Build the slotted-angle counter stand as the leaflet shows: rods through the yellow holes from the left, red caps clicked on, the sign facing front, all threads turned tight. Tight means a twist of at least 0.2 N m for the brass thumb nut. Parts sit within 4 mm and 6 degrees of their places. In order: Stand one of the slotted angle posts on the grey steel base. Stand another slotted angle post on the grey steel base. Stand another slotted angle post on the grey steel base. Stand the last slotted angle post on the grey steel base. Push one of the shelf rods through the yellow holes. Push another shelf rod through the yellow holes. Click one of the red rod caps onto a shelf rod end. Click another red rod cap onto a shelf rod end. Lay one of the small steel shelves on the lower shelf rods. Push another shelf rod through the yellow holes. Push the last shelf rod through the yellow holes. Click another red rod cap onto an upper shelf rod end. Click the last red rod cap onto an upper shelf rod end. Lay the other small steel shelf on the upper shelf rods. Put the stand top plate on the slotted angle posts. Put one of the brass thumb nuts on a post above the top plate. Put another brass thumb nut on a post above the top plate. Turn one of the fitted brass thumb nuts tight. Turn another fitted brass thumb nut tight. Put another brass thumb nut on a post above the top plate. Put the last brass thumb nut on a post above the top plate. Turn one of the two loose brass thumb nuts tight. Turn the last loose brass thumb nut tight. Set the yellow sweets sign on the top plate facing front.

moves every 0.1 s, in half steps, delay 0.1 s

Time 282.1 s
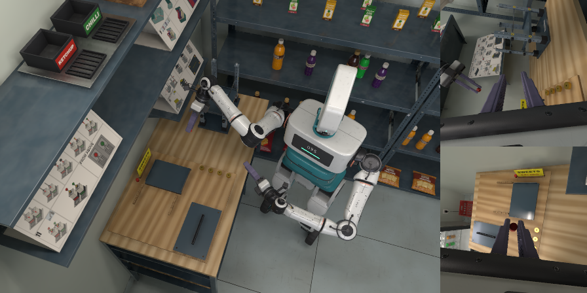C557 R465846505461587470532544584017e536813470 L533881475451506587525596507034e634879385

R500500502 L498500502 B500500433
B500500429
B500500426
B500500423
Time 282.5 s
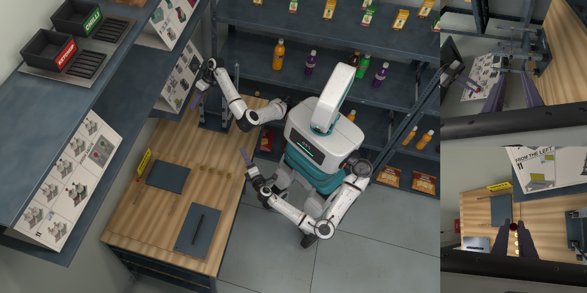C557 R471846541455587479549544575017e533813491 L531881497472506596526596502034e610879387

B500500421
R500500502 B500500421
B500500422
B500500424
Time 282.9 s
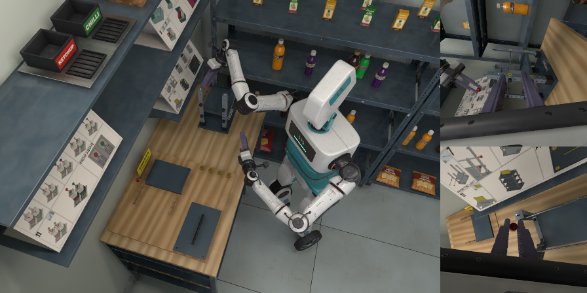C557 R487846578451587490566544561017e534813516 L534881521496506600526596495034e583879395

B500500427
B500500431
B500500436
R500500498 B500500442
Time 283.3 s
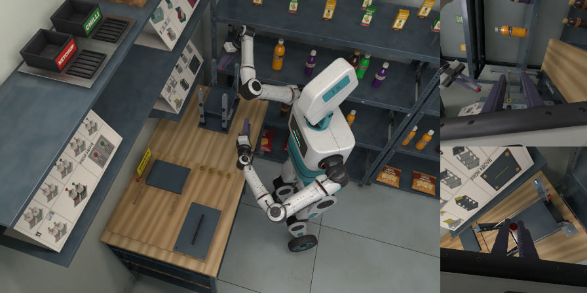C557 R508846608450587501578544545017e541813536 L541881542517506598524596490034e563879408

L500500498 B500500449
B500500456
B500500464
R498500498 B500500473
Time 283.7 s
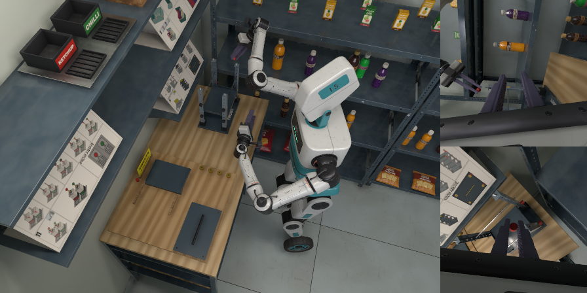C557 R524846624451587508583544534017e547813548 L548881554531506595522596486034e551879418

L500500498 B500500482
R498500496 B500500491
L498500498
hold
